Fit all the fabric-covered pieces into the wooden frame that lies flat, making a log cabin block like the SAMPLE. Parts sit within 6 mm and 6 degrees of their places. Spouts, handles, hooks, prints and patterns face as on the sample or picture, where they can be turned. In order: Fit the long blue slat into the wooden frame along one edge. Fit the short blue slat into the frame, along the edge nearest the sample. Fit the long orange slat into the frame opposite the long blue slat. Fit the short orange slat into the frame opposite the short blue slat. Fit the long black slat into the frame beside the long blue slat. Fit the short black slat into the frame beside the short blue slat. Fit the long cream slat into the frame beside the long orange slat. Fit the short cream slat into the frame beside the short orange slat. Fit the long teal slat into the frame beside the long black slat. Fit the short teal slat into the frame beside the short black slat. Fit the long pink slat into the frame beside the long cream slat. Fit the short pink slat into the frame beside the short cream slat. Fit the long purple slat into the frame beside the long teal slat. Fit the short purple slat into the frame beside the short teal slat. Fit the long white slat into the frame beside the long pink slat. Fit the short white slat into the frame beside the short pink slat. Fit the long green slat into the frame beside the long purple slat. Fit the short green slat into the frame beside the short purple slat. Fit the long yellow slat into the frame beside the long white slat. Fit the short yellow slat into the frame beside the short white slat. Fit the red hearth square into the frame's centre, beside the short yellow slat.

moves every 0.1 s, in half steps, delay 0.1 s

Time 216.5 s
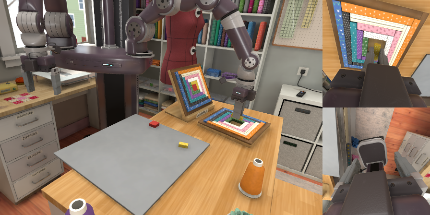C525 R398571428500600499401501515094e393458462 L586594442500600499432500427015e545487457

hold
hold
L504504496
hold
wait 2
L504516498
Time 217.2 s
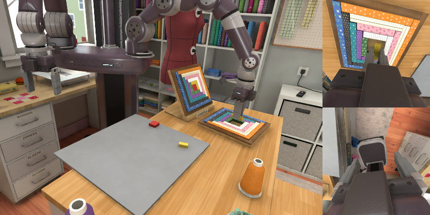C525 R398571428500600499401500515094e393458462 L586594442500600499432500427015e545487457

L504528500
L504534500
L504532498
L502524498
L502516496
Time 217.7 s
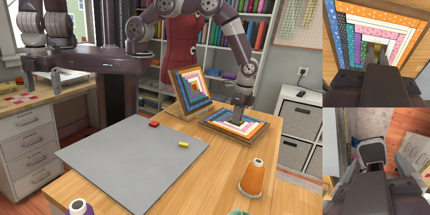C525 R398571428500600499401501515094e393458462 L586601442500600499432500427015e547492456

L502512498
L504510498500500502516
L504508498
hold
hold
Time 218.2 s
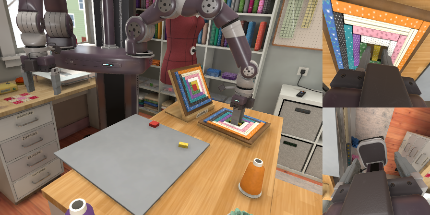C525 R398571428500600499401501515094e393458462 L586602442500600499432499427031e547494456

L502504498
L502500498491500509500
L502496498481500517500
L504496500478500522500
L504498498478500522500
L500502494485500513500
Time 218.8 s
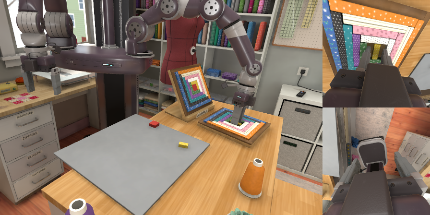C525 R398571428500600499401501515094e393458462 L586601442487598487433481428031e550495461

L495504488
L487504481
L482504473
L484504479
L493504488
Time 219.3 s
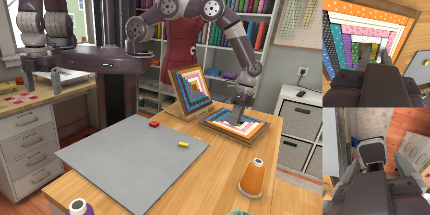C525 R398571428500600499401500515094e393458462 L582601438484597482433476429031e550496461

hold
hold
hold
L508500503
L513494507
L508480503
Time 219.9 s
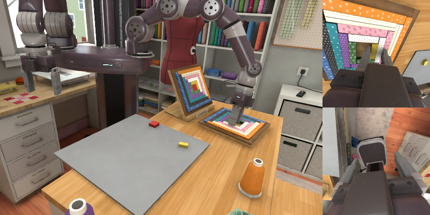C525 R398571428500600499401500515094e393458462 L582600438484597482434476429031e550495460

L500466496
L485468487502496500500
L468476476504492500500
L445480458508486499500
L426480445510482497500
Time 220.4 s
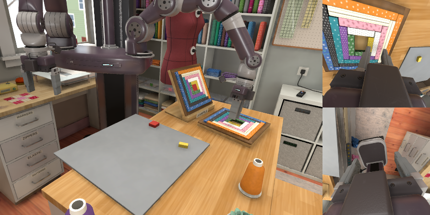C525 R398571428500600499401500515094e393458462 L579593436485597483436477427031e546487459

L415484440512480497500
L413490440512480497500
L413498438510480497500
L411506436510480495500
L413514436510480495500
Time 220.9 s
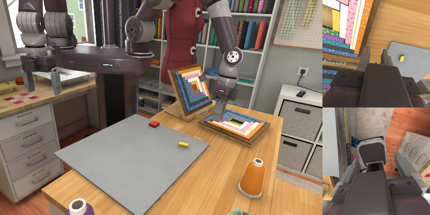C525 R398571428500600499401500515094e393458462 L556588421491599490449487415031e531477447

L413520436508480495500
L415528438508480495500
L419532442508482495500
L434530451506484498500
L453526463504488498500
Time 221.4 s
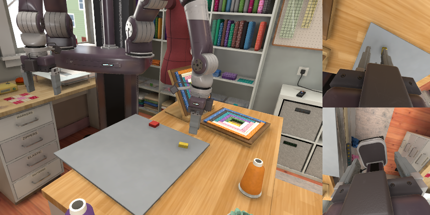C525 R398571428500600499401500515094e393458462 L532593405498600497466497406031e516478431

L476516480
L493508490
hold
hold
L504520496500500500500
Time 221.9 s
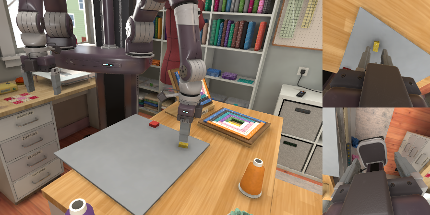C525 R398571428500600499401500515094e393458462 L526596401500600499471499404031e512480427

L504536498500498500500
L504538498
L502532498
L502522496
L502516496
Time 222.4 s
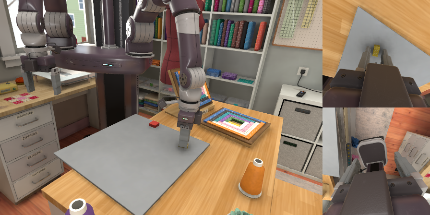C525 R398571428500600499401500515094e393458462 L526603401500600499472499404031e513485425

hold
hold
L502504498500500500469
hold
hold
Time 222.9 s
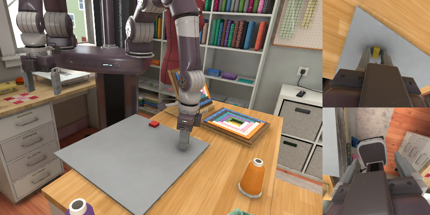C525 R398571428500600499401501515094e393458462 L526604401500600499471499404026e513487424

hold
L502504496
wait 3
L502492498
L502480498502500500500
L502464496
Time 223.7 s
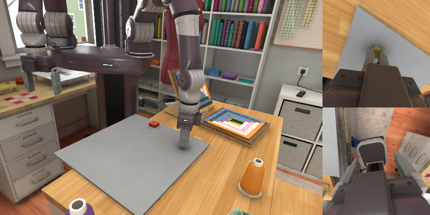C525 R398571428500600499401500515094e393458462 L526602401500600499472499404015e513486425

L504458498
L517466507500492500500
L533480516500484500500
L550484530500474500500
L565482539500468500500
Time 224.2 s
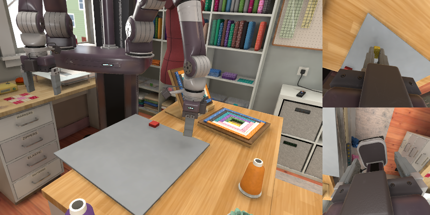C525 R398571428500600499401501515094e393458462 L530593404500600499479499402015e513478429

L572484545502464500500
L574486547502462500500
L574490547502464500500
L574494547502464500500
L576498547502462500500
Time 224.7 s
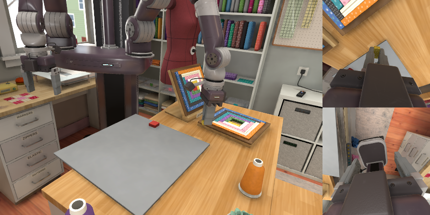C525 R398571428500600499401501515094e393458462 L549588417500600499513499401015e524475439

L576502547502462498500
L576508549502464498500
L576512547500464498500
L576516547500464500500
L576518547502462500500
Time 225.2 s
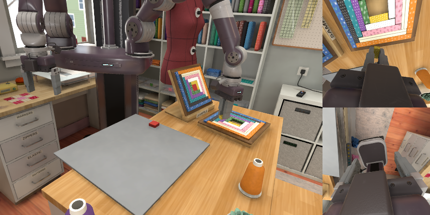C525 R398571428500600499401501515094e393458462 L569589431500600499546499411015e534477449

L574522547502462498500
L571526543500464498500
L559524534500472498500
L542520525502480498500
L523512512502488498500
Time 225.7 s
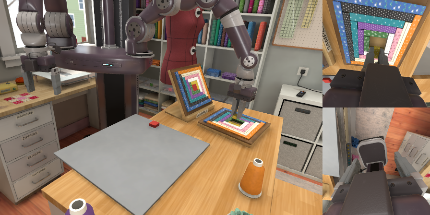C525 R398571428500600499401501515094e393458462 L586594442500600499571499429015e545486457

L510506501
L504504498500500500500
hold
hold
L502516498
L502528498
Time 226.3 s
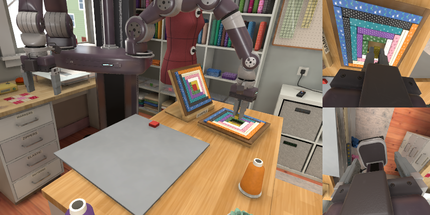C525 R398571428500600499401501515094e393458462 L587594444501600499573499432015e546487458

L504534496
L504532496
L502526498
L504516498
L504512498
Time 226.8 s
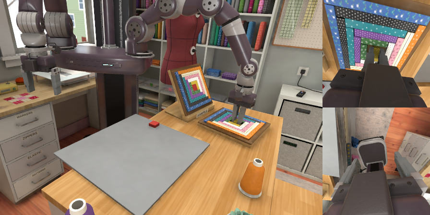C525 R398571428500600499401501515094e393458462 L587601443501600499573499431015e548492457

L504510498500500500516
L502508498
hold
hold
L502504498500500498500
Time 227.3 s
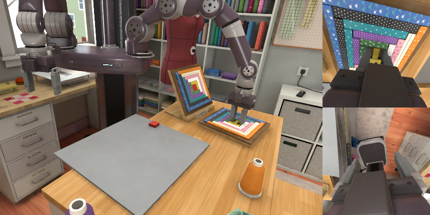C525 R398571428500600499401500515094e393458462 L587602443501600499573499431031e548493457

L502500496491500491500
L502496496483500483500
L502494496476500478500
L504496496478500478500
L508500497489500487500
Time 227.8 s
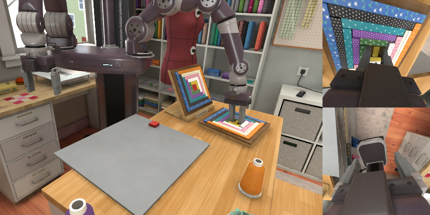C525 R398571428500600499401500515094e393458462 L587601443515598485571479433031e546489460

L513504491498500496500
L523504480
L528504474
L520504478
L513502487
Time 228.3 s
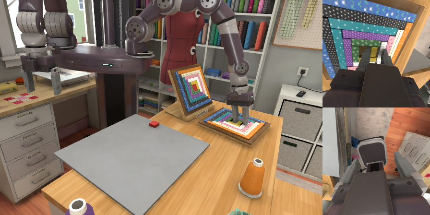C525 R398571428500600499401500515094e393458462 L591601440518597482570475434031e546489461

hold
hold
L504504496
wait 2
L498500502
L492492507
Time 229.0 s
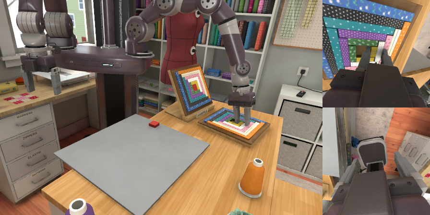C525 R398571428500600499401500515094e393458462 L592601439519597482570474434031e546490460

L490478503
L490466497502500500516
L481468491504498504500
L465478487507494510500
L436484481511490513500
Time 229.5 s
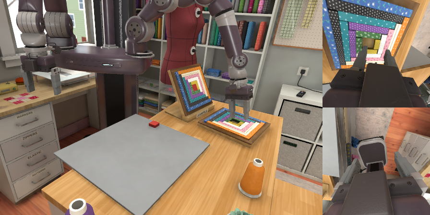C525 R398571428500600499401500515094e393458462 L587593440517597484572476434047e543483460

L412482474515486515500
L398484475515486519500
L394486480513486519500
L394492482511488515500
L395496484507492512500
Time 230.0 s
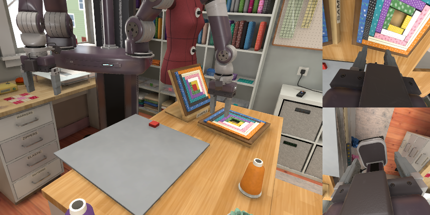C525 R398571428500600499401500515094e393458462 L561588435505600497581494442047e533473452

L393502488505496508500
L393506492
Re494488525 L395510494500500504500e451468490
L396514498
L396520502
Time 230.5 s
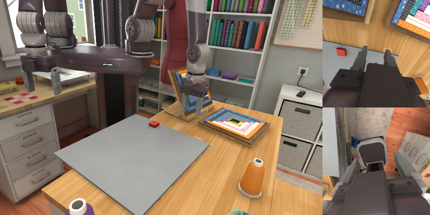C525 R398571428500600499401500515094e393458463 L532588433501600500583499444047e520467445

L396524504
L396526506
L402528509
L425524510
Re494488521 L448518508e434502559
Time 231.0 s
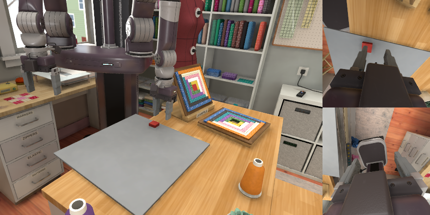C525 R398571428500600499401500515094e393458463 L505595435501600500583499444047e505470437

Re493486519 L474512502e458496553
hold
hold
hold
hold
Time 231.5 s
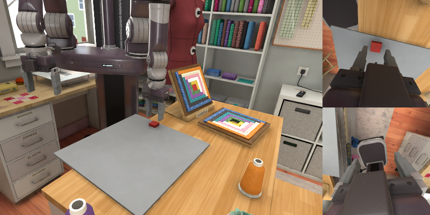C525 R398571428500600499401500515094e393458462 L499597436500600500583500444047e497473442

hold
L500502496
hold
hold
hold
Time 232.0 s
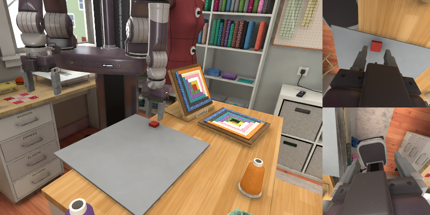C525 R398571428500600499401501515094e393458462 L499596436500600499583500444047e497472443

Re494488525 L502518498e502496494
L502534498500498500500e506510479
L502536498e505514484
L502530498500500500500e502510494
L502520498
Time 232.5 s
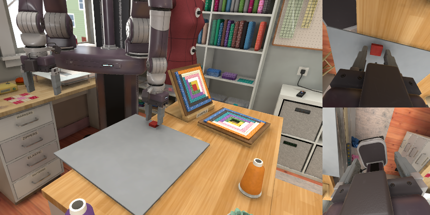C525 R398571428500600499401500515094e393458462 L499602436500600500583500445047e499477438

L502512498
hold
hold
L502504496500500500460
L502504496500500500460
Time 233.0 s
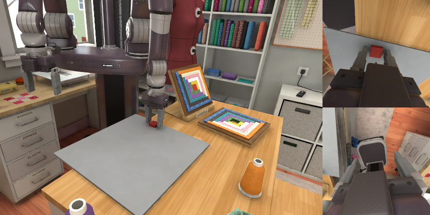C525 R398571428500600499401501515094e393458463 L499604437500600499583499445047e499479436

L502504498500500500465
hold
hold
hold
L500492498
L500478498
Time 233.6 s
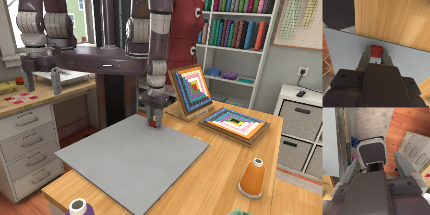C525 R398571428500600499401500515094e393458463 L499603437500600499583499445031e499479436

L502464496
Re494488525 L506458498e492440529
L524468494
L543482489
L569486487
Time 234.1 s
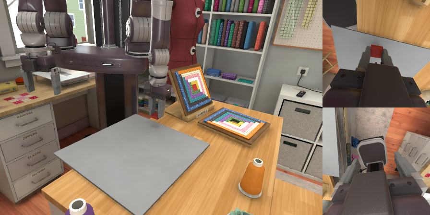C525 R398571428500600499401501515094e393458463 L502594436500600499583499445031e499470440

L591482485
L601482488
L606484490
L608488494
L608494498
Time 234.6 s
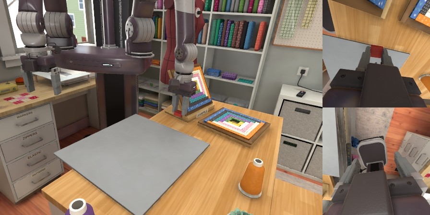C525 R398571428500600499401501515094e393458463 L527588434500600499583500445031e512467447

L606498502
L607502504
L605506508
L605510512
L605514516
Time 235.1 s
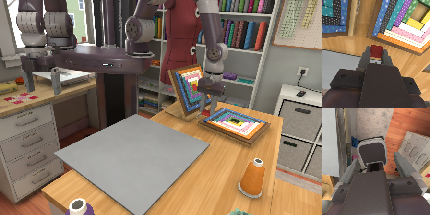C525 R398571428500600499401501515094e393458463 L554588436500600499583500445031e526471452

L604518520502502498500
L600524525502510498500
L598526527500518498500
L582524522500522498500
L557518516500520498500
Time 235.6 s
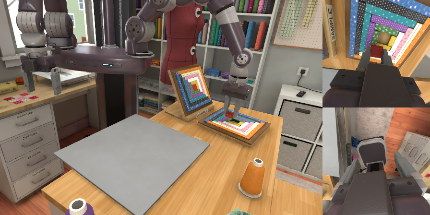C525 R398571428500600499401501515094e393458463 L581592443500600500578500437031e541482457

L531512508500512498500
hold
hold
L504504496
hold
